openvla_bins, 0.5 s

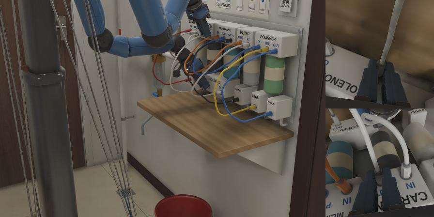R 178 -311 1666, 40 70 59, -49 -38 79, 13. L 181 -99 1747, 56 76 33, -47 -4 88, 13. Base. Camera 590, -2 -94 -34

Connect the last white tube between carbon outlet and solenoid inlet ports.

128 129 129 128 128 129 76 128 128 128 128 127 128 76 127 128 128
